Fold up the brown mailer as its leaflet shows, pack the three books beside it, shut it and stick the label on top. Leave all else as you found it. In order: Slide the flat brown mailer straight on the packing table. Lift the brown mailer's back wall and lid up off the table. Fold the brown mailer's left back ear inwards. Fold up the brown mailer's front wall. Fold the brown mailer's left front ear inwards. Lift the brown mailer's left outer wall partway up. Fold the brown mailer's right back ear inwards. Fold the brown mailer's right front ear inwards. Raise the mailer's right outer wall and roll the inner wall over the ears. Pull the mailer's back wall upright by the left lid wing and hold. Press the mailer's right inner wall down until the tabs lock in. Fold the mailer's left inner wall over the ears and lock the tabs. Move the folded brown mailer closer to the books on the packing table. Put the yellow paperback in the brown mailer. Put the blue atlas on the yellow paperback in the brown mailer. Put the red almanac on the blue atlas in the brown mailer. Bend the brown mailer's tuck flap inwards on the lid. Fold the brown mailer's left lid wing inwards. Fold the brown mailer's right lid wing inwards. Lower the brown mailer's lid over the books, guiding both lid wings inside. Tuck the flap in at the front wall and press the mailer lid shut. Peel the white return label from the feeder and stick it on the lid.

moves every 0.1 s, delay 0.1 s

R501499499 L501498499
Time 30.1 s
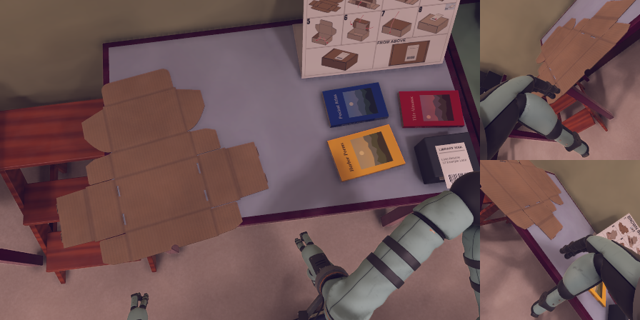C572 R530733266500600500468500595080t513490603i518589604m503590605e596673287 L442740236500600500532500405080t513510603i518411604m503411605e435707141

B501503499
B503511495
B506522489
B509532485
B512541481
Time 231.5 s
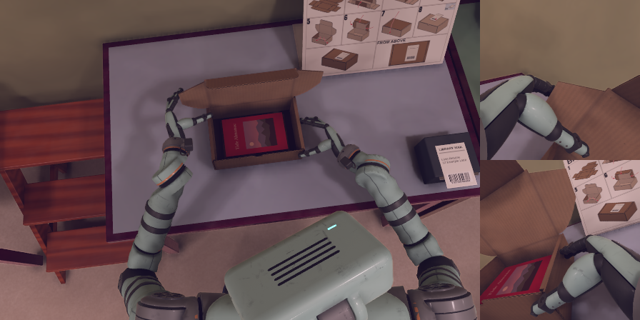C572 R533755347406534509509500600080t513490603i517588605m504589605e610758259 L465731359563524574576500436080t513511603i517410604m503410606e430758253

Ri501502499 L526507477i500502501e520510483
L530505484e524509490
Ri501503499 L533499492500500500500e529508501
L529494498i500503501e525505509
Ri501503499 L500493500499506501500i501503501m501501500e485495509
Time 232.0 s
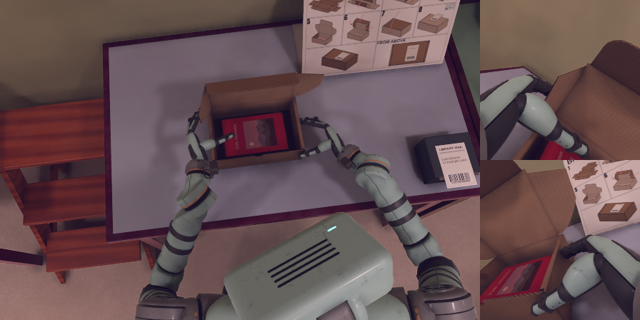C572 R533755347406534509509501600080t513490603i518588605m504589605e610758259 L479734349562524575577500436080t513511603i517409604m503409605e443764245

Ri501503499 L470493498498514503500i501504502e439480504
Ri500501500 L455493500497518503500e418464501
Ri500499500 L456493503497516503500e424455500
L473494503498509502500i500499500
Ri500498501 Li500497499
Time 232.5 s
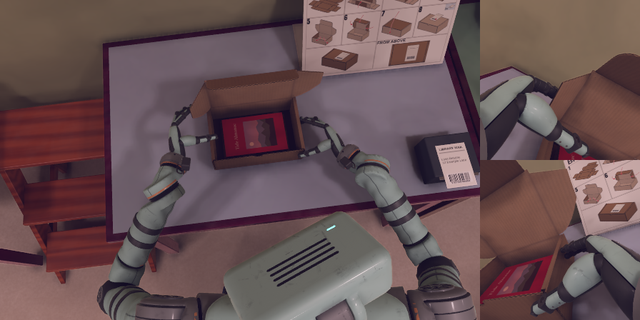C572 R533755347406534509509501600080t513490603i518591604m504589605e610758259 L466731349576530558561500421080t513511603i518414605m504410605e416751247

hold
L501498499
R502496499i500498501 L499500496500501500500
R514487499501501500500 L496512481500506500500
R525476501501504501500 L494523468500511500500
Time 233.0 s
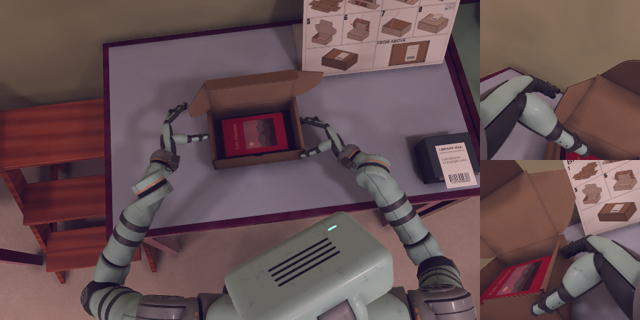C572 R534755347406534509509501600080t513490603i518589604m504589605e611758259 L464731349577531555558500419080t513511603i518411604m504410605e412748246

R523470508501509503500i500501500 L499526471500514501500
R516470517501514504500 L506525481499516502500
R512471523501516504500 L511525493499514502500
R510471525502517505500 L513525501499510502500
R507473526502517504500 L516525506
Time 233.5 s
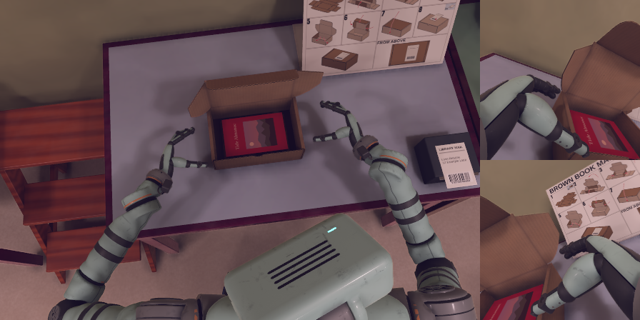C572 R544740355408529527528500596080t513490603i518588605m504589605e608759260 L466745337588533535537500407080t513511603i518411604m504410605e400736236

R501477528501517503500 L517523508
R492484534500517502500e461498526 L511513504500501500500
R483490536500515501500e472491530 L504503500
R478494520501509500500e483492521
R478497499e492497507
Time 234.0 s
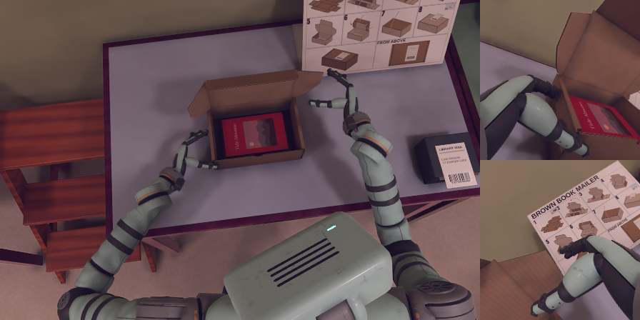C572 R542730373419524553555501583080t513490603i518588605m504589605e589759272 L472755340589534530532500405080t513511603i518411604m504410605e403740241

R485501481500502500500e502503494
R492504470500502500500e510506485
R491507467e509508481
R485507467e505506482
R479507471e500505486
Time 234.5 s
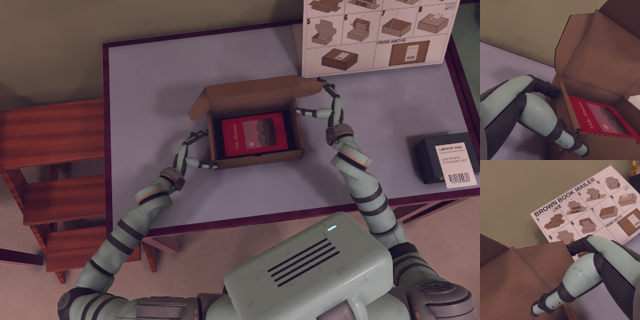C572 R536731366422524558559500580080t513490603i518591604m504589605e590761268 L472755340589534530532500405080t513511603i518411604m504410605e403740241

R474505477i499498501e496503493 L500499500
R469500485500500500500e491500505
R473494492i499498501e489497512
R500493499499493498500i500497501e518492515
R530493505498486497500e556482518
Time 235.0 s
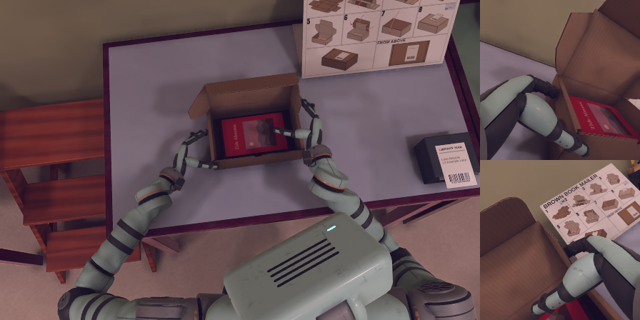C572 R522733354423524558560500580080t513490603i517591603m503590605e587762266 L472755340589534530532500405080t513511603i518411604m504410605e403740241

R543493510498483496500i501497501e573469520
R542493513498483496500
R526494509499490498500i501503499
hold
hold
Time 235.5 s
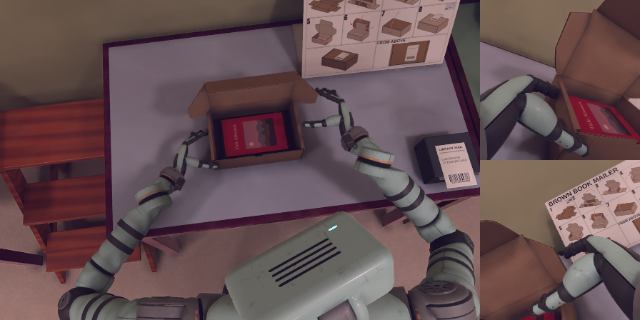C572 R538731358412531536538500592080t513490603i518585606m503590605e617748274 L472755340589534530532500405080t513511603i518411604m504410605e403740241

hold
R501499499 L501498499
hold
hold
hold
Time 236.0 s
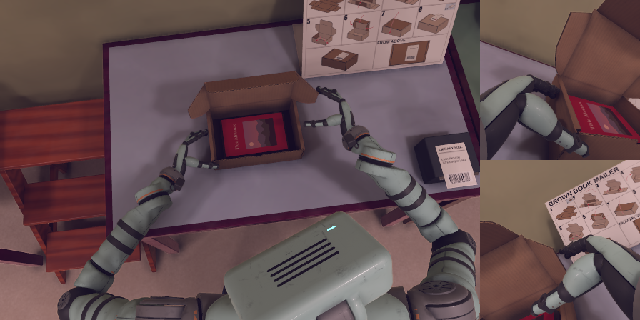C572 R538731358412531536538500592080t513490603i518588605m503590605e617748274 L472755340589534530532500405080t513511603i518411604m504410605e403740241

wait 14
Li500501500
hold
hold
R502496503504495497500t500508501i500497500m500497500 L484487497t500493501i500507501m500503500
R503494506507491494500t500510501i500492500m500492500 L469475496500500501500t500490501i500509501m500508500
R504494507509491492500i500491500m500489500 L470466502499500503500i500508501m500512500
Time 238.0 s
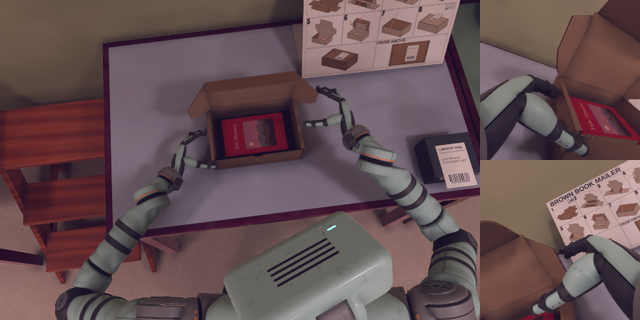C572 R538731358412531535537499593080t513490603i518588605m503590605e619746275 L471754340589534530532500405080t513510603i518411604m504410605e400736240

R504494507509491492500t500505501i500499500m500499500 L477460508499500504500t500494500i500506500m500505500
R504494507509490493500t500518500i500494501m500495500 L482462512501501505500i500503500m500505500
R504494507509490493500t499501500i500498500 L487468513504502507500t500493501i500505501m500501500
R504493507509491493500t500510500i500492500m500495500 L494477513508504508500t500499500i500500501m500502500
R504493507509491493500t500493500i500501499m500498500 L499484513510506508500i500499500
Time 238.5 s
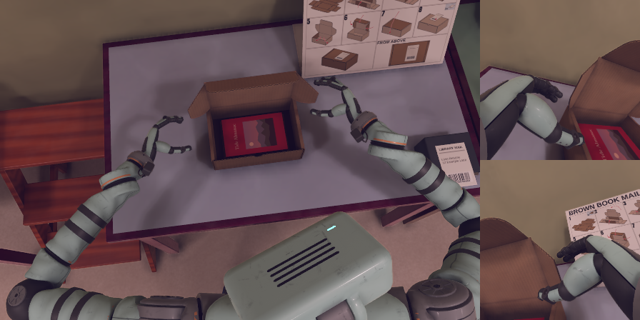C572 R540728363411539525518479596060t513507605i518578606m504581605e628733281 L457736343587540530531503405065t513499604i518422605m504421605e389712245

R503494507509491492500 L500487513512507509500
R503494507509490492500 L501489513513507510500i500500499
R504493507509490493500 L501489513513507510500
R504493507509491493500 L501489513512507509500
R503493506509491492500 L501489513512507509500
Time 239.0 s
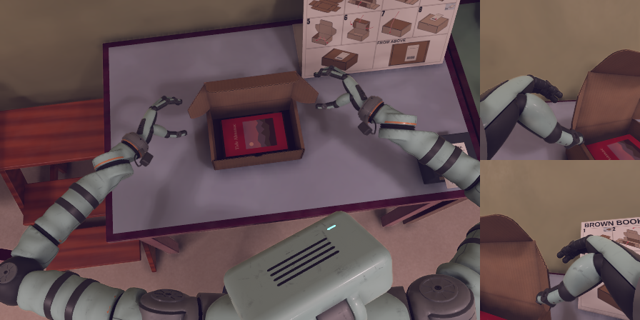C572 R542726367414548516494459591063t513502605i518577606m504578605e634714289 L456729352582550529515530406064t513499604i518423605m504422605e388698255

R503494506509491492500 L502489513512507509500
R500494508508491492500 L503489513512507510500
R495495509508491492500 L505491514511508510500
R490496511509491492500 L508494516509509511500
R487497512509491491500 L511495517508510512500
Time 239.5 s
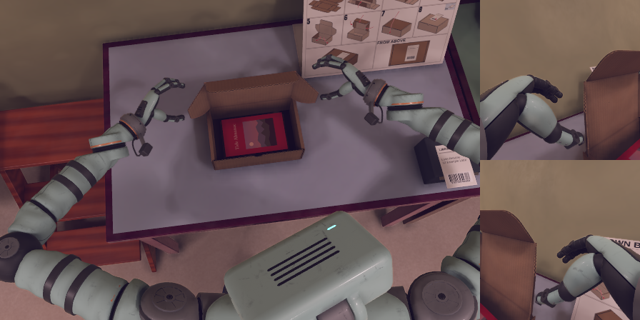C572 R542724372419558511472447580063t513502605i518577606m504578605e631692297 L457724361576557530495551414064t513499604i518423605m504422605e391689266

R486497512508491491500 L513496517507510512500
R485497509507492492500 L514496515506509511500
R484497499505495495500 L516496504504505506500
R484498488 L519497493
R484497484 L520497489
